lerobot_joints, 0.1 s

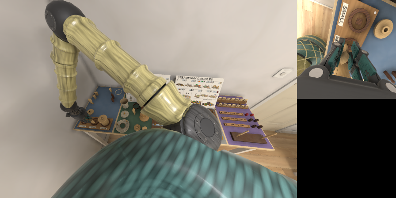R joints 114 0 24 98 -57 -29 28, 719 -22 95, 3 -5 -100, 57 -82 6, 20. Torso joints 808. Base. Camera 97 -57 849, 38 -47 -79, -78 -63 0
{"j1.pos": 114.3, "j2.pos": -0.3, "j3.pos": 23.6, "j4.pos": 97.8, "j5.pos": -57.1, "j6.pos": -29.4, "j7.pos": 28.4, "grip.pos": 18, "t1.pos": 807.8, "forward.pos": 0.0, "left.pos": 0.0, "turn_left.pos": 0.0}

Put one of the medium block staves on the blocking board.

{"j1.pos": 114.0, "j2.pos": -0.1, "j3.pos": 23.8, "j4.pos": 97.6, "j5.pos": -56.6, "j6.pos": -29.4, "j7.pos": 28.8, "grip.pos": 13, "t1.pos": 807.9, "forward.pos": 0.0, "left.pos": 0.0, "turn_left.pos": 0.0}
